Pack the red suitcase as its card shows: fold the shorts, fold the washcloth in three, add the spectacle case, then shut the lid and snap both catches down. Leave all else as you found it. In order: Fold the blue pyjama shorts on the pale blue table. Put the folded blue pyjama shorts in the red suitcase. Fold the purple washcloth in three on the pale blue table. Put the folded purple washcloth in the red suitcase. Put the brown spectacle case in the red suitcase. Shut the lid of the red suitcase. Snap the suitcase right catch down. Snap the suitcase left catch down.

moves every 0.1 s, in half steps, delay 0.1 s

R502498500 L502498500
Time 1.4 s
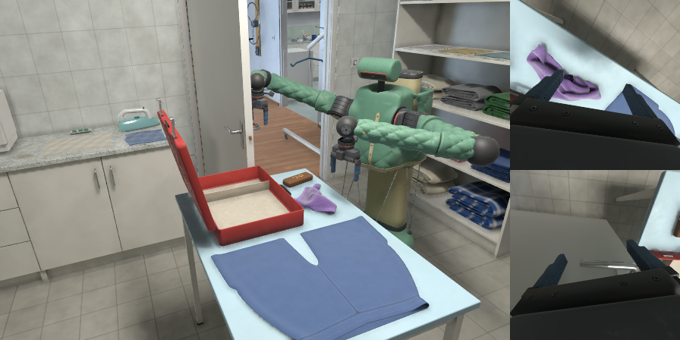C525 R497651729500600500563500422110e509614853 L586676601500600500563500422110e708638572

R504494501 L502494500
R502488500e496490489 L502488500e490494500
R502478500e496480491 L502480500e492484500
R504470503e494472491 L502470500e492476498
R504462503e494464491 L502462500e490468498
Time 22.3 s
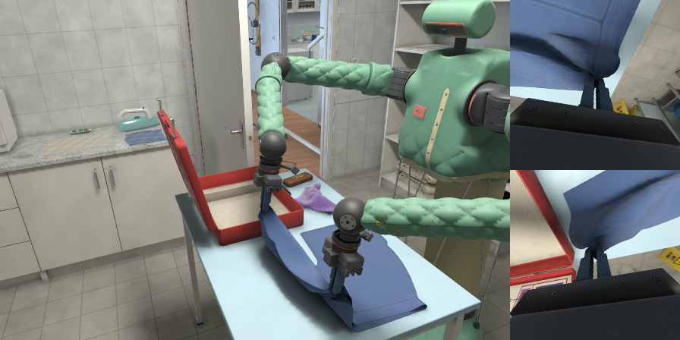C525 R501658513484598493536499407008e520563636 L544677434484598494536500407006e670598397

R572476529496500507500 L543482519496500507500
R571478531496500507500 L543482519496500507500
R571482531498500508500 L543486519496500507500
R572484529499502506500 L545488519496500507500
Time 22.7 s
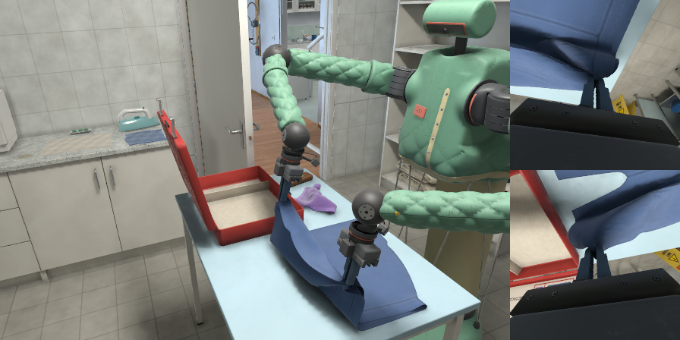C525 R516654518477597491536500407008e521556642 L553673438478597491536500407006e679596395

R574490529497500505500e504488503 L545492517498500508500
R574494529496500507500e504486499 L545496519498500508500
R575498532498500508500 L545498519496500507500
R575502532498500508500 L545498519496500507500
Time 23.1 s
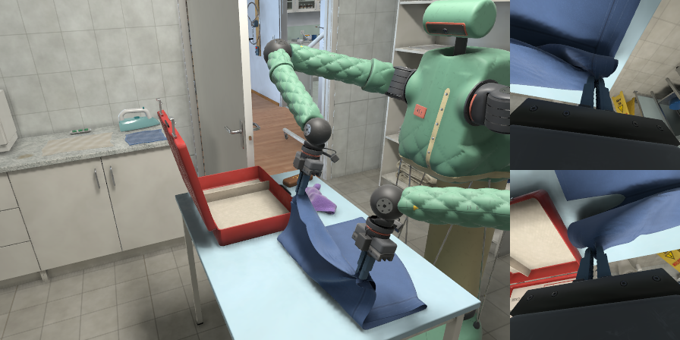C525 R532652524472595489536500407008e523551645 L563673442472595490536500407006e689596394

R572504529496500507500 L545498519496500507500
R574508529496500507500 L545502519496500507500
R574510529498500508500e498504479 L545504519496500507500
R572512529498500508500e499502473 L543504517498500510500
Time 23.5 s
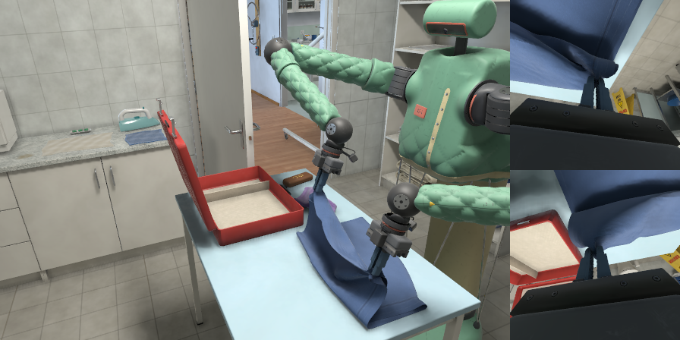C525 R548654530466593487536500407008e523550645 L572673445467593487536500407006e698596394

R572516529496500507500e497510473 L543506517498500510500
R572522529496500509500e495516466 L545510517496498507500
R570528529498500510500e492524460 L543514521496500507500
R566532528498500508500e493530456 L539518518496500509500
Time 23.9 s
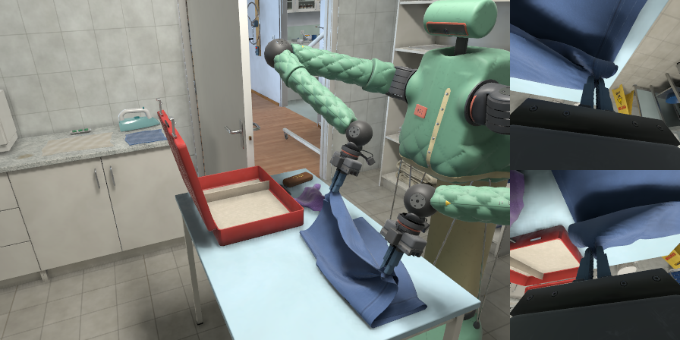C525 R563658536460590484536500407008e523550639 L581675449461591485536500407006e707597394

R564536527496500507500e496536450 L540520516496500509500
R562538527496500507500 L540520516496500509500
R562544525498500510500 L538524516496500509500
R560548525498500510500 L536526515496500509500
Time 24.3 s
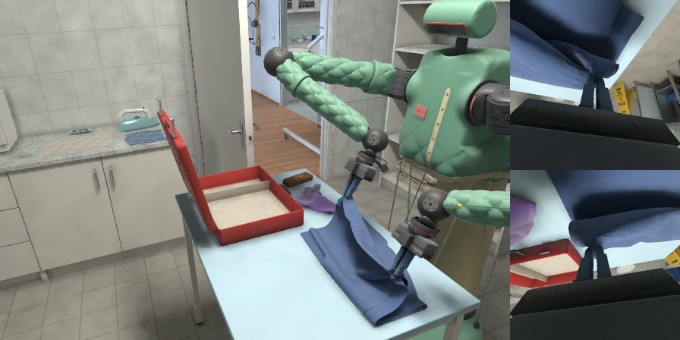C525 R576667541455588482536500407008e522557629 L590681452455587483536500407006e715598395

R554552523496500509500 L534528515496500507500
R550554523496500509500 L532530515496500507500
R545558519496500509500 L528532514498500510500
R541560519496502509500 L526536512498500512500
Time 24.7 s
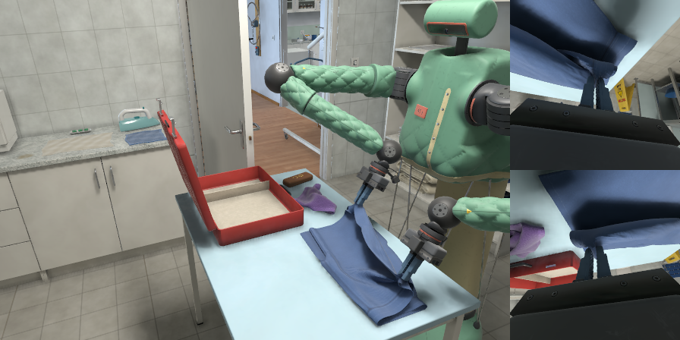C525 R586677545449584480536500407008e521570615 L596686454450584481536500407006e720599396

R536562515496500509500 L523536509496500509500
R532564515498500510500 L518536510496500509500
R526560513498500510500 L515534507496500509500e489512502
R520554510496500507500 L513532507496500507500e488510500
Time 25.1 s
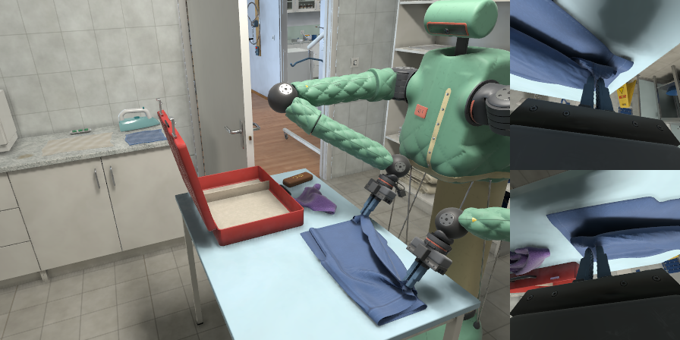C525 R594693549443579478536500407008e523587602 L601696456443579479536501407006e722601397

R513538507497500505500 L507520506497500505500
R509526506 L505514505
L504506503500500502500
R502502502
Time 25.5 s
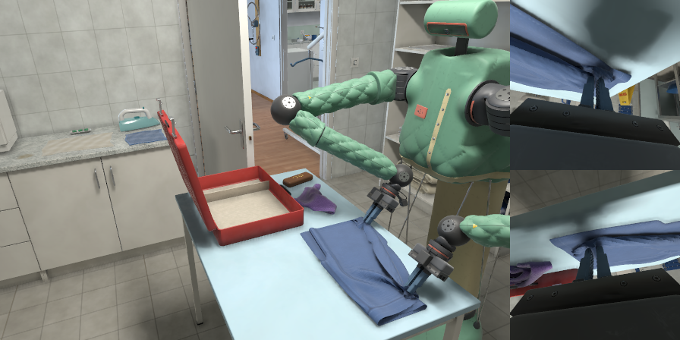C525 R597700549440577477536500407008e526598596 L602701457440577477536500407006e721603396

L502496502
R502498502
hold
hold
R501498504 L500498502
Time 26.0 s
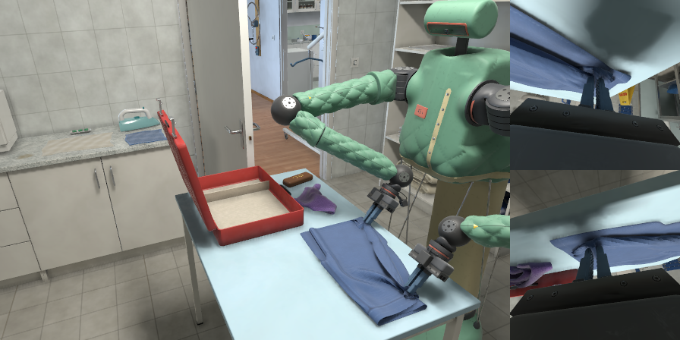C525 R597700549440577477536500407008e526598596 L602701457440577478536500407006e721603397

R501496504
hold
L502498502
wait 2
R498488502 L500492502
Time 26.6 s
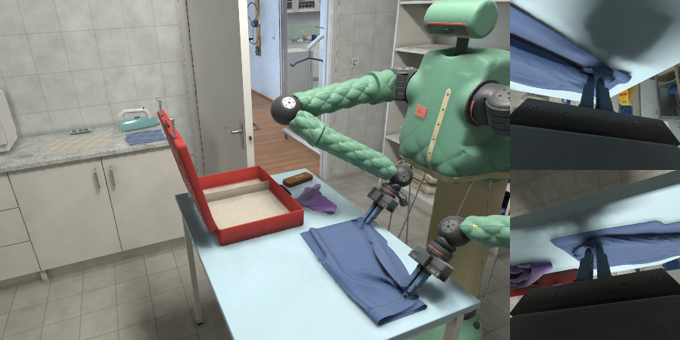C525 R597700549440577477536500407008e526598596 L602701457440577478536500407006e721603396

R494476501500500498500 L496486499500500498500
R486458499503500496500 L492476498501498494500
R480442498503500495500 L490466498502498492500
R473430494504500491500 L486458497502500492500
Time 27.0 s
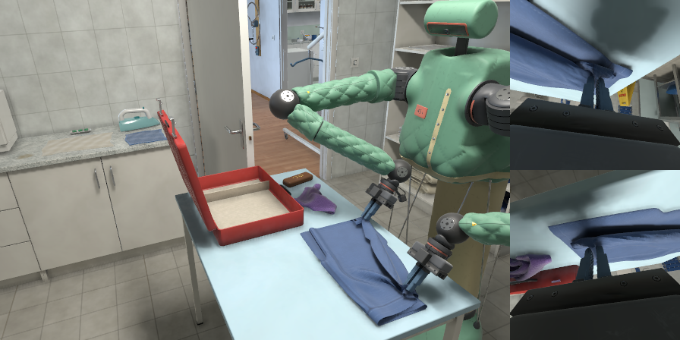C525 R594694549442578478536501407008e525593599 L601698456442579478536500407006e721602396

R465422491502500490500e488404561 L483452494502500492500
R461418490502500490500 L481452492504500491500
R458416487504500491500 L477450491504500491500
R454420484504500491500 L473452490502500490500
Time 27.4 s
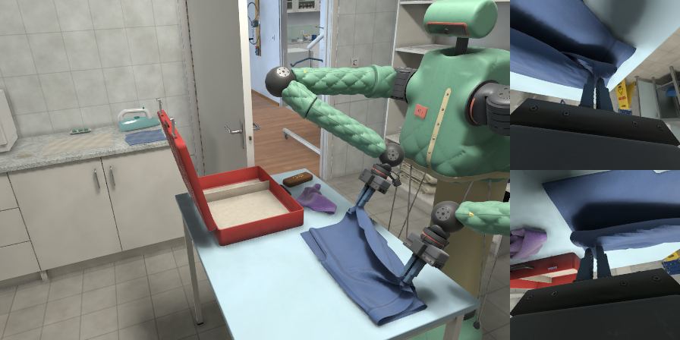C525 R587678546447583480536500407008e522573611 L597688454448583480536500407006e721599396

R451424482504500493500 L471452490502498492500
R449424481502500492500 L469452490504498493500
R445424480502500492500 L468454489504500493500
R441430480504500493500 L466458489502500492500
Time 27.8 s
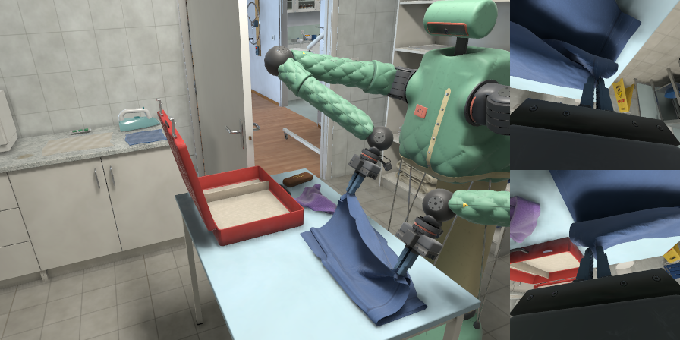C525 R577664543452586482536500407008e522556627 L591680452452586481536500407006e718597395

R439438479504500493500e511452553 L466460489502500492500
R433440476501500494500e510460549 L462462486501500494500e458490494
R431442476501500496500e510468543 L456464485501500496500
R428446475501500496500e509476535 L454466484501500496500
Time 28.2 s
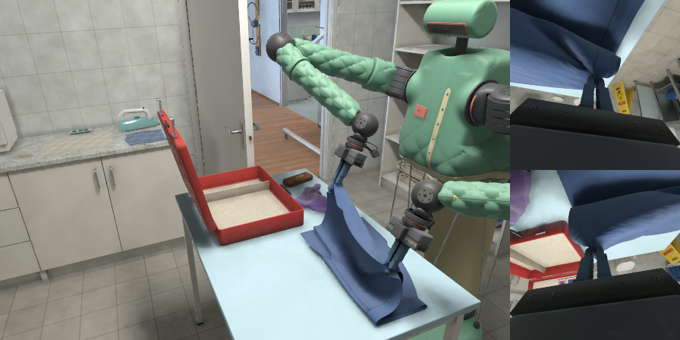C525 R562649537457589483536500407008e525545640 L582671449457589483536500407006e712596394

R424452474501500496500e507484526 L454470484501500494500
R422460474501500496500 L452474484
R424472474 L452480484500500498500
R422480472 L452486484
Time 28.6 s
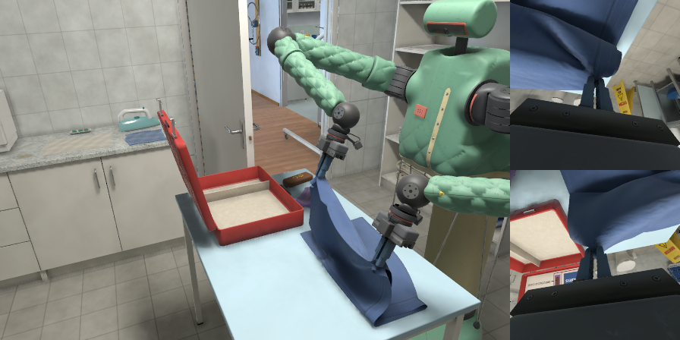C525 R545640530460590484536500407008e526540647 L572666445460590484536499407006e703594394

R422482472 L453488482
R428486475e497510487 L456488485
R437490479e497508485 L462490488
R456492485 L475494493
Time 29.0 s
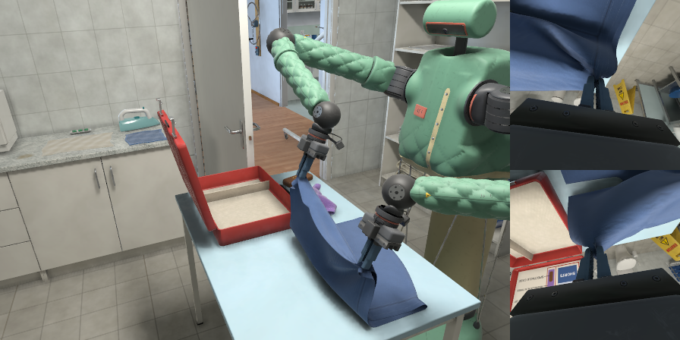C525 R531637525460591485536500407008e526541648 L562664441461591485536500407006e696594394

R471494492 L485496495
R488496500 L494494499
R498496502
hold
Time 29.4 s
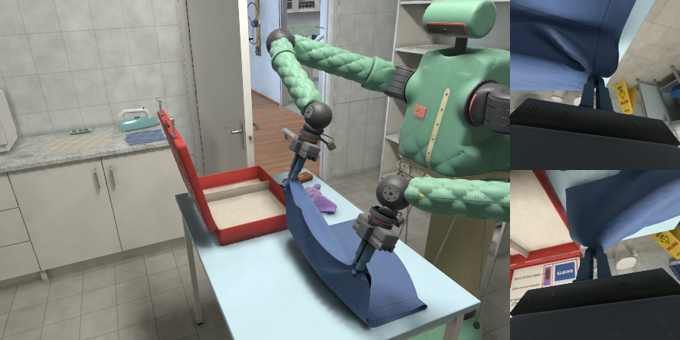C525 R523637522460590484536500407008e526541648 L558664439460591484536500407006e693595394

L502498502
hold
hold
hold
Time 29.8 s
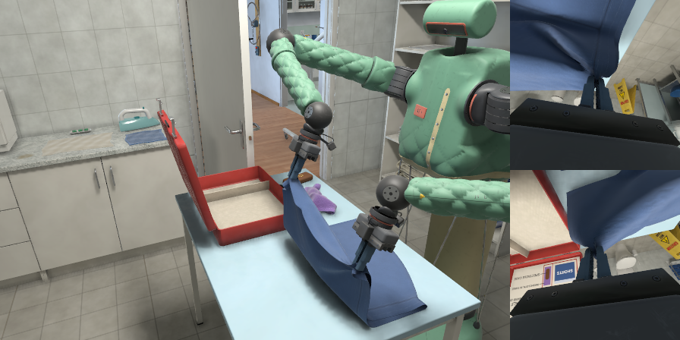C525 R523637522460590484536500407008e526541647 L558664439460590484536500407006e693595394

hold
hold
hold
hold
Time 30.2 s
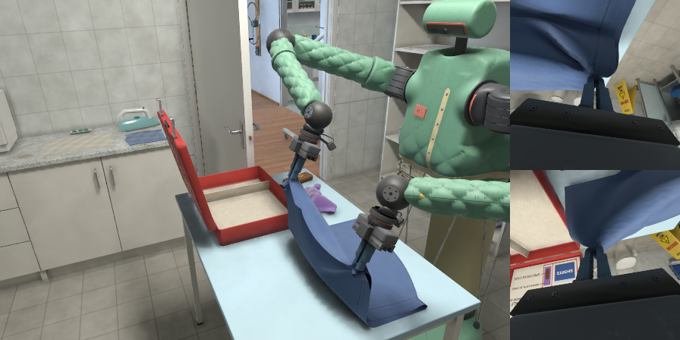C525 R523637522460590484536500407008e526541647 L558664439460591484536500407006e693595394

hold
hold
hold
hold
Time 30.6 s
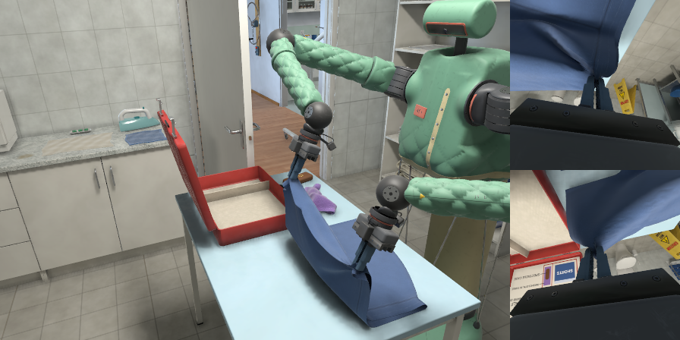C525 R523637522460590484536500407008e526541647 L558664439460591484536500407006e693595394

hold
hold
hold
hold
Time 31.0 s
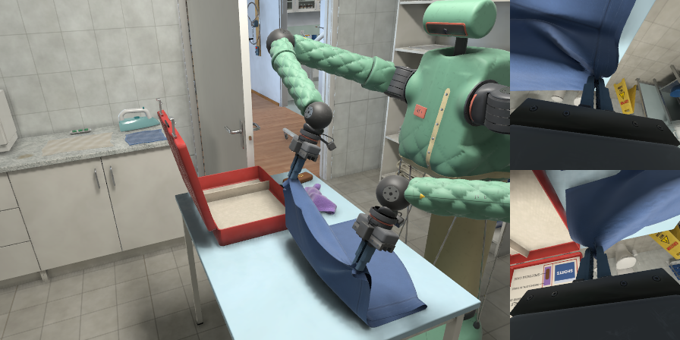C525 R523637522460590484536500407008e526541647 L558664439460591484536500407006e693595394

hold
hold
hold
hold
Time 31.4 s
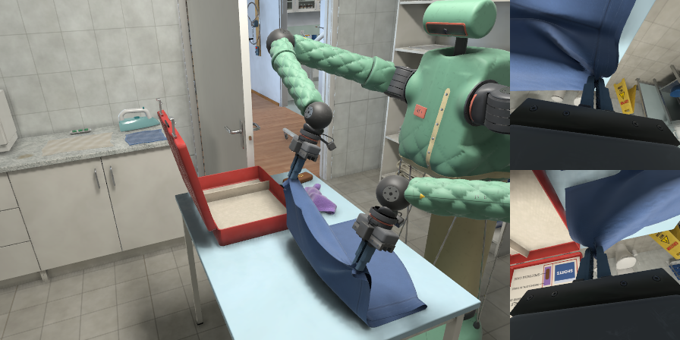C525 R523637522460590484536500407008e526541647 L558664439460591484536500407006e693595394

R503498505
R505504505 L504500503
R509514508 L503506505
R516526511500502502500 L507514506500498502500
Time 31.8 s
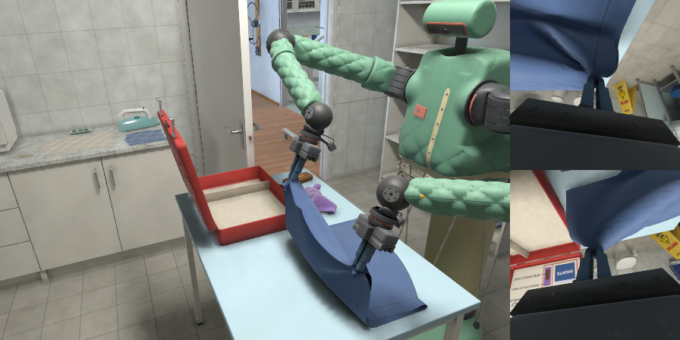C525 R524638522460590484536500407008e526542647 L558664439460590484536500407006e693595394

R521536515 L511520506499498504500
R531542519499500504500 L515524507499500504500
R539542520499500504500 L519524508499500506500e504506501
R549540522499500506500 L524522511499500506500
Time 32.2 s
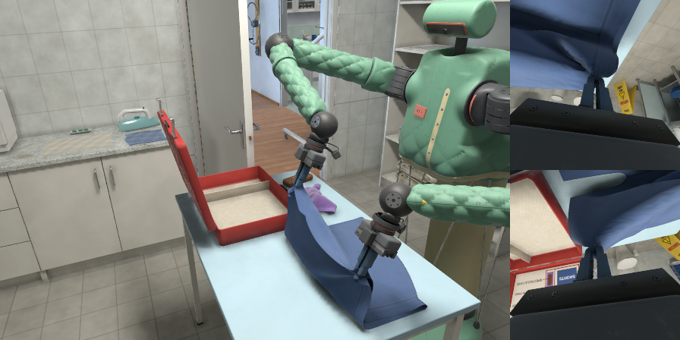C525 R529646525458589484536500407008e524545647 L560670440458590484536500407006e694596394

R554534523499500506500e494518478 L530516512499500506500
R560530525497500505500e494516478 L534514515497500505500
R564530525497500505500 L536514515497500505500
R560528527 L535514517497500505500
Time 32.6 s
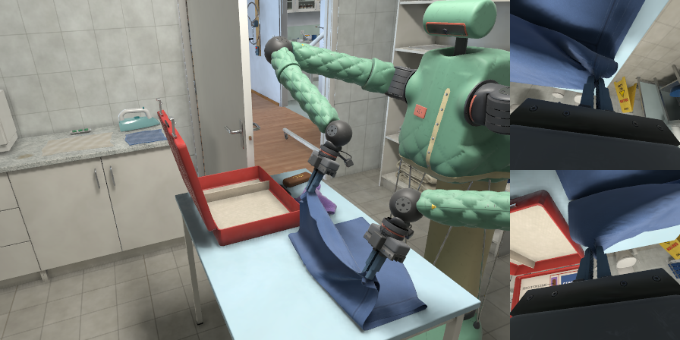C525 R541654529454587482536500407008e523548644 L567674443454587482536500407006e699597394

R558530526499500504500 L536516515
R560528527499500506500 L536514515499500506500
R562528525499500506500 L536514514499500506500
R562528525497500505500e495526464 L538514516497500505500
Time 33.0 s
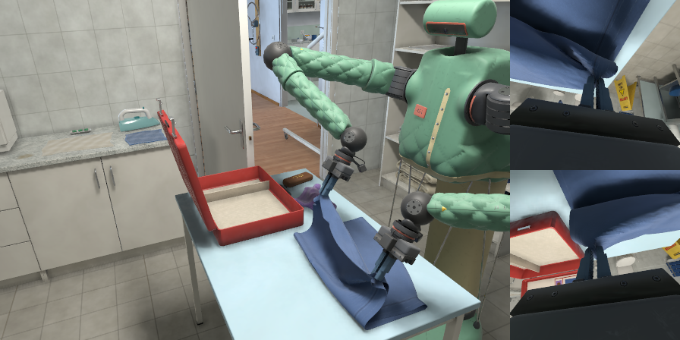C525 R553661535451585482536500407008e522553640 L574678446451585481536501407006e705598394

R560530525497502505500 L536516515497500505500
R556532524499502506500 L534518515499500506500
R554536523499500504500 L532518515499500506500
R553540521499500504500 L530520514497500505500
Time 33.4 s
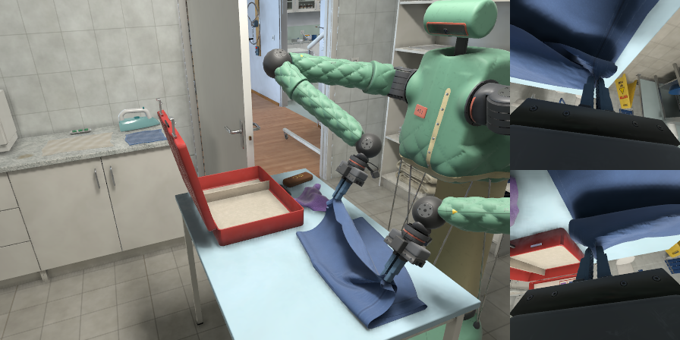C525 R566668539447583480535500406008e521559632 L582682448448583480536501407006e711599395

R550544523499500506500 L530524512497500505500
R551546521497500505500 L530526512497500504500
R547548520497500505500 L530526514497500504500
R543550519499500506500 L526528513497500505500
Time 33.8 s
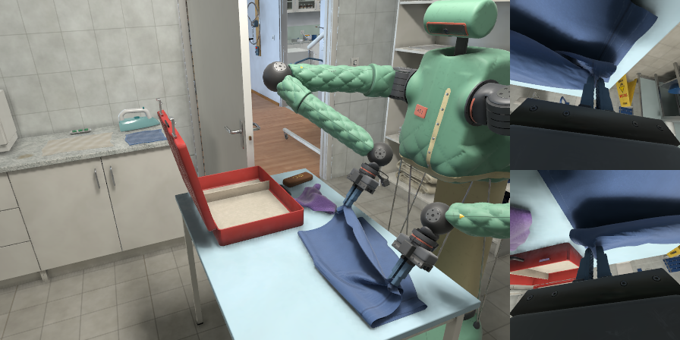C525 R576678543445581479535500406008e520570622 L588688451445581479536500407006e715601395

R539554518499500506500 L523530509499500506500
R536556515499500506500 L519530508498500508500
R532556515496500507500 L517528508496500507500
R526550513496500507500 L515526507496498507500
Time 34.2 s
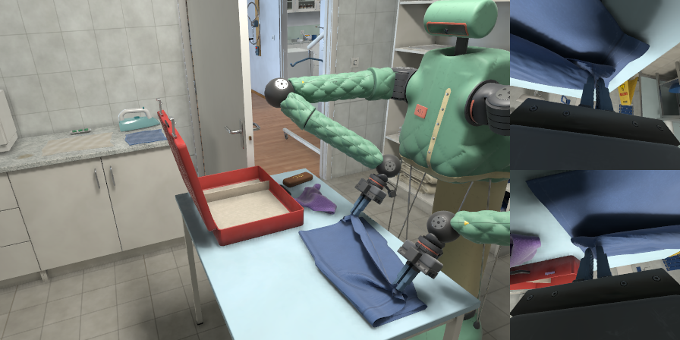C525 R584690546441578478536500407008e521584612 L592695453441577478536501407006e718603396

R520546510499500506500 L513524507497498505500e488508500
R513532509499500504500 L507516504497500504500
R509522506 L505510503
R505508505500500502500 L504504503500500502500
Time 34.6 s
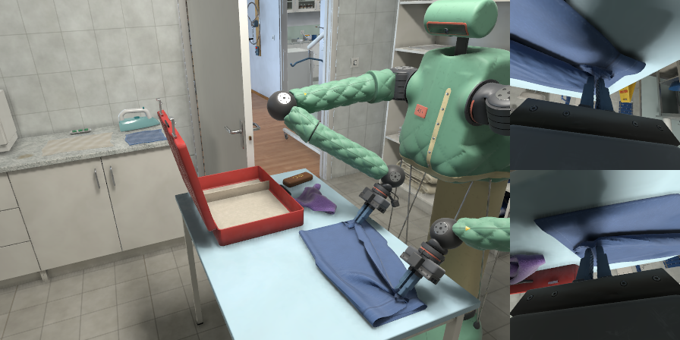C525 R588699548438575476536500407008e523596606 L594700453438575476536500407006e717604396

hold
R502498502
hold
hold
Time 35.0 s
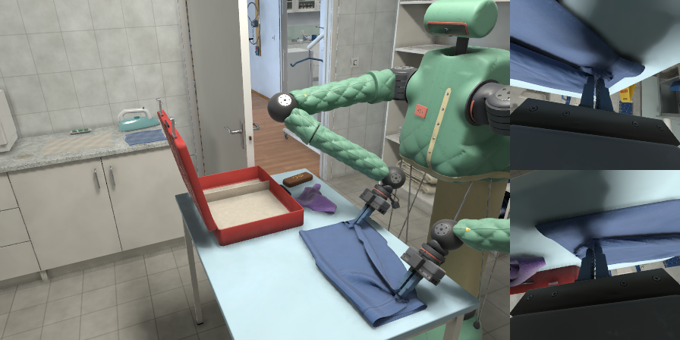C525 R588700548438574476536500407004e523597605 L594700453437574476536500407006e717604396

hold
hold
R502498502500500500490
hold
hold
R501498504
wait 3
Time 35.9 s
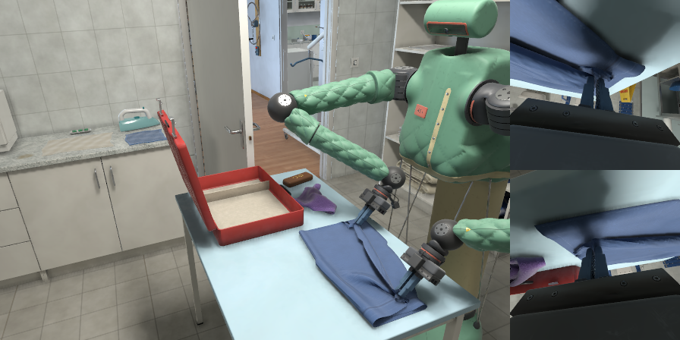C525 R588700548438574476536500407003e523597605 L594700453437574476536500407006e717605396

R501498504500500500510 L502498502500500500510
R501496504500500500525 L504496501500500500523
R503496507 L506494501
R507494507500500500518 L510492502498500500530
R516490509501500494500 L517488506499500496500
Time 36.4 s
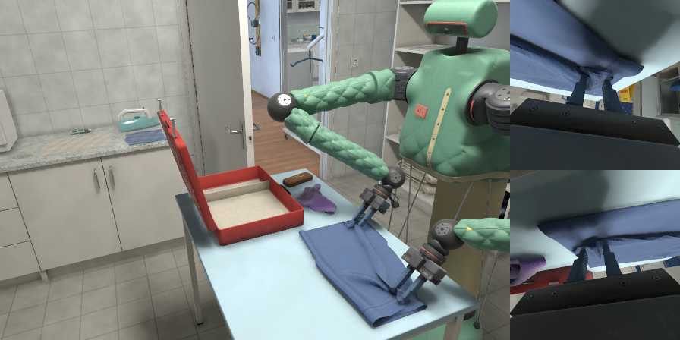C525 R588700548438574476536500407028e523597605 L595700453438574476536501407029e718604396

R524484513502500488507 L525482509502498492508
R531478517505500487500 L534476513504500489500
R537474520507500485500 L538470514505500487500
R532470515508500481500 L534468513505500485500
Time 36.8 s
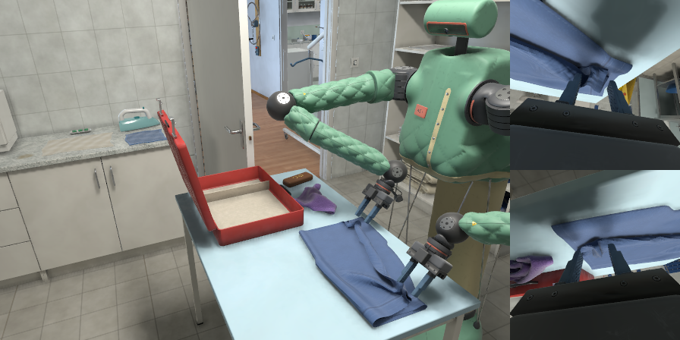C525 R592697551443579478536500407047e522596607 L600697455442578477536500407048e722602396

R519468508507500477500 L524468511508500481500
R511468506507500477500 L518468510508500479500
R509468506509500477503 L514466509508500479500
R509466506509500475500 L515464507509500477500
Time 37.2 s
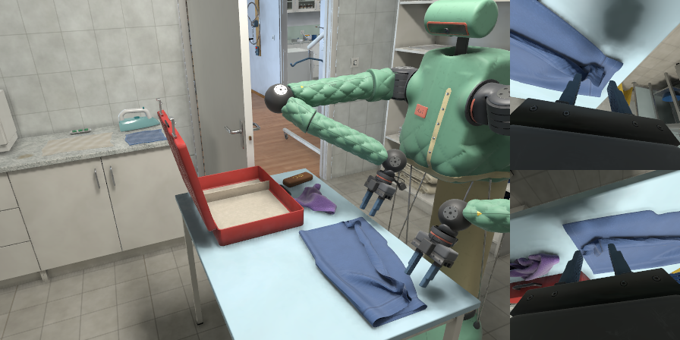C525 R598690553458589484536500407047e520591614 L606690457454587482536500407048e726598397

R507466504509500475500 L515464505509500477500
R507464504509500475500e495458546 L513462507507500477500
R505462503509500477500e498458540 L511462506506500479500
R504464503508500479500 L507464506508500481500
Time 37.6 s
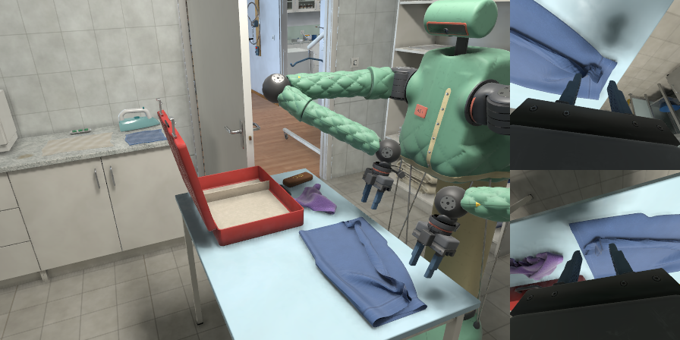C525 R599683553474596490536500407050e519582624 L609683458469594488536500407048e726596397

R504468503506500481500 L505468503508500483500
R502476502505500487500 L504476503505500487500
R502484502504500493500 L502484502502500492500
R502492502501500496500 L502492502501500496500
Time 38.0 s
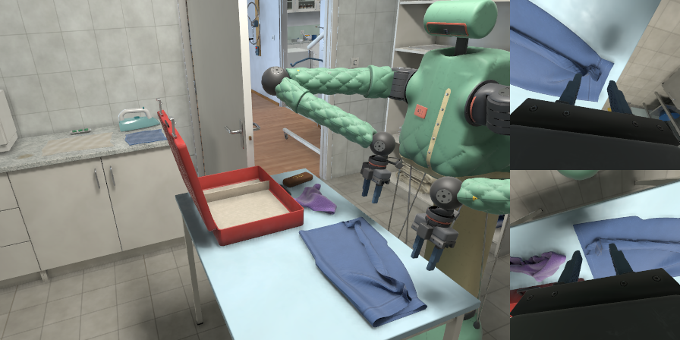C525 R599677553485599494536500407050e518576631 L610677458479597492536500407048e724595396

L502496502
hold
hold
L500496502500496500500
L498498502500492500500
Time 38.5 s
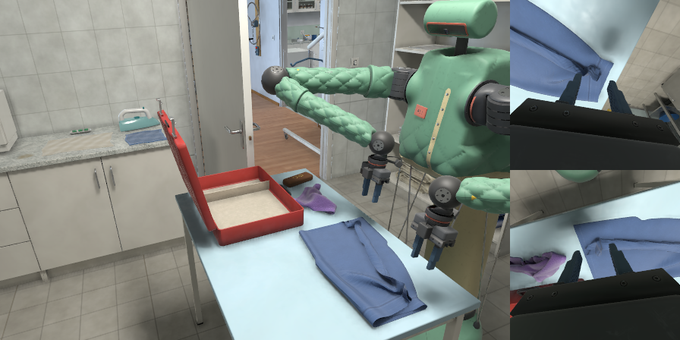C525 R599677553487599495536500407050e518576633 L609677458481598493536500407048e723595396

L496498501500486498500
L496498499503480496500
L494498499505474497500
L492500498505470495497e473500494
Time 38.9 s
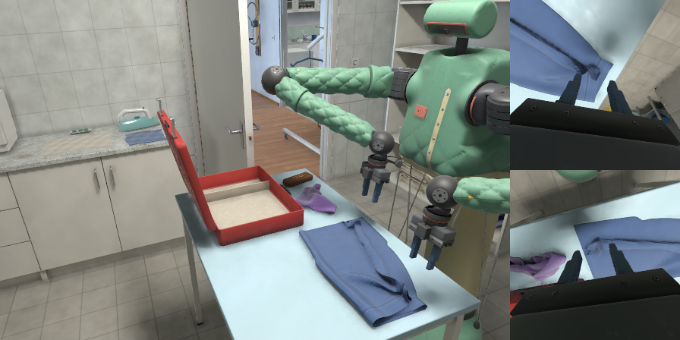C525 R599677553487599495536500407050e518576633 L609677458483598492545501411048e721595396

L490502498505470495500e468502496
L491502496505470495496e472504496
L491504496505468495500e476506495
L491504496505468497500e476506497
